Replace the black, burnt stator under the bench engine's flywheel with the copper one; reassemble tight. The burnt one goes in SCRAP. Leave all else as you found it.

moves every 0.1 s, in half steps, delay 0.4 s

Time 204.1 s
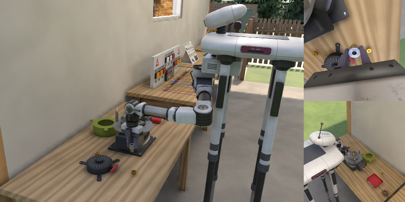C520 R480690585501600500585499448031e566623554

R500514500
hold
hold
R500508500500500500513
hold
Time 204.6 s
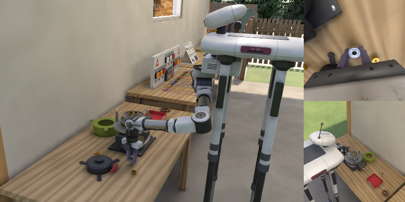C520 R480708584500600500582500443031e566633556

hold
hold
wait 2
R500488500
R500474500
R501446503
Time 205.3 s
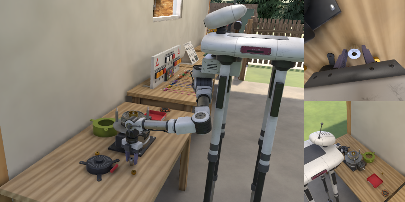C520 R480709584500600500582500443044e566633556

R501412503
R499386508500500500528e501450490
R499376515500498500500e496448492
R500376527e489444494
R500378538501496498500e480440498
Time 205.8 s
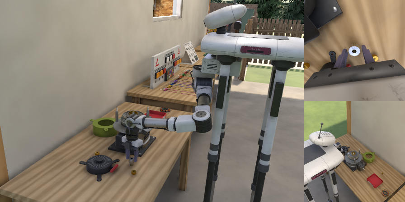C520 R480703585500600500582500443044e566630555

R499384554501494498500e472446502
R497392568500492500500e461446504
R496406585500490500500
R497422600501488498500
R495438612501488498500
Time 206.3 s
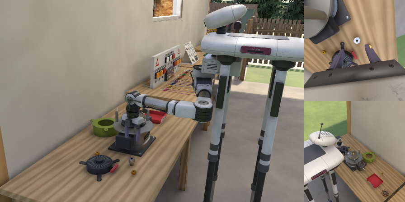C520 R480672590500600500583500445070e564615553

R495460620502486501500
R495484625502486501500
R495506627500486500500
R495524612500486500500
R496538583502490501500
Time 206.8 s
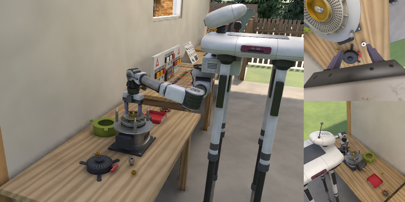C520 R479648613500600500588499453072e550602557

R499538550502494501500
R499528523
R500514506
R500506500
hold
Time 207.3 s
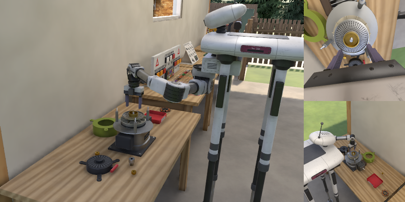C520 R478650642500600499593500464072e530599568

hold
R498500499
hold
hold
hold
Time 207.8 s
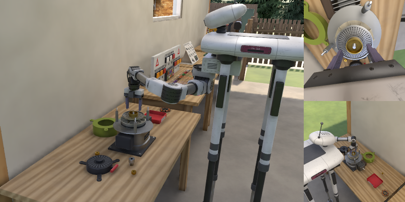C520 R478654645500600500594500465072e528601569

R500510500
R498522499
R498532499
R500534500
R500528500
R500518500
R500508500
hold
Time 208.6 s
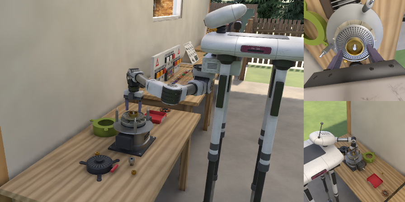C520 R478658645500600500594500465072e528603569

hold
R500500500500500500472
hold
hold
hold
hold
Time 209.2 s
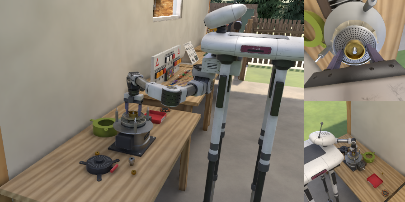C520 R478662645500600500594500465072e528605569

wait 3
R500486500
R500470500
R500452500
R494442498
R460438493
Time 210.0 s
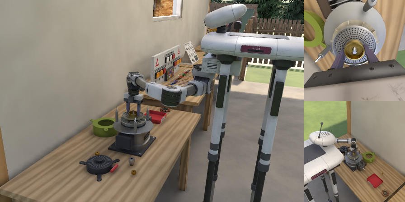C520 R478662645500600500594500465056e528605569

R424440488
R394460485
R378482481e450502543
R374510480
R376532481501500503500
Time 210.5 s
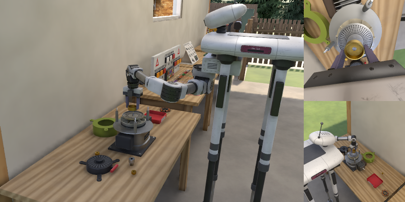C520 R475650645500600500594500465056e527599570

R384556481
R396576483
R416598487
R436614490
R460626493
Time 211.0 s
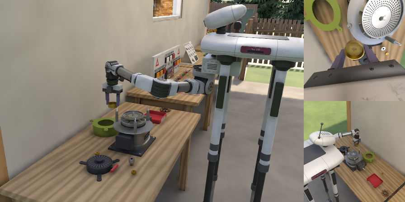C520 R444648640501600500594499465056e514599582

R478628497
R492626499
R498622499500498500500
R500614500
R500604500
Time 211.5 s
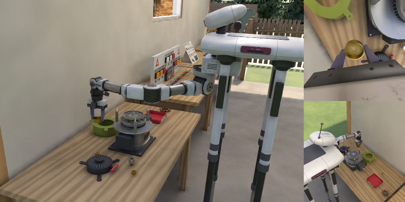C520 R425674637501600500594500465056e504611593

R500578500
R500550500
R500526500
R500512500
hold
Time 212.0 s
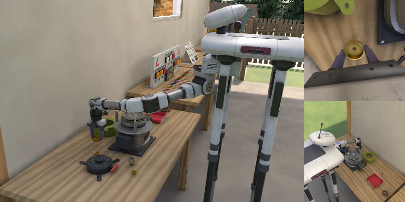C520 R424705637501600500594499465056e503627597

R500504500
hold
hold
R500506500502500501512
hold
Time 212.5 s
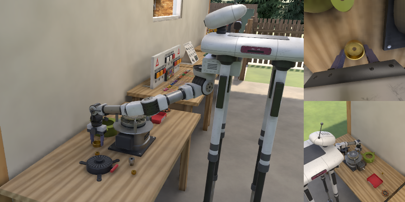C520 R424712637500600500594500465056e503630599

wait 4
R500488500
R500472500
R500442500
R500410500
R502390501e499450483
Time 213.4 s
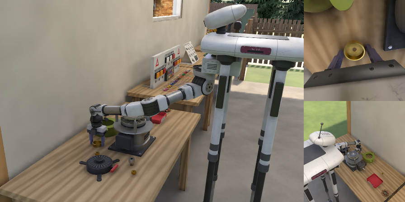C520 R424713637500600500594500465068e503630599

R502382501e501448485
R502382501
R502384501500502500500
R520390502
R550400508
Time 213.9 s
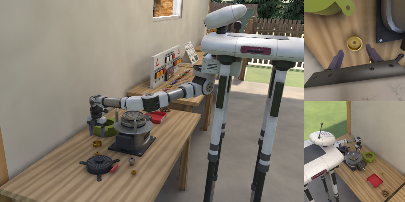C520 R424695637500600500594500465068e504622595

R582412512498500499526
R604426515
R616438519
R624452519
R628466520
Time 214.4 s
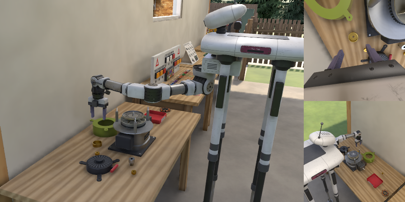C520 R428665638500600500594501465068e506607590

R632482522e552496456
R618508519
R588538514
R552548508
R523540505
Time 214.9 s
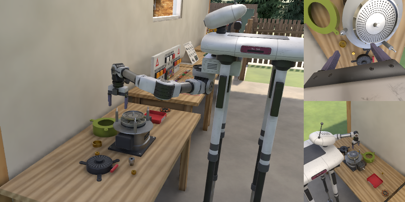C520 R458649642499600500594501465094e520598575

R506522502
R502510501
hold
hold
hold
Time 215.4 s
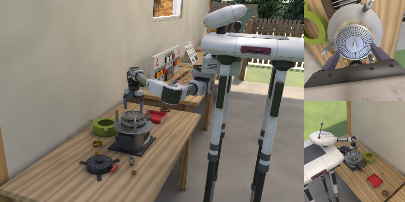C520 R478656645499600500594501465094e528602569

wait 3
R500518500
R497532501
R497534501
R500526500500500500515
R501514498
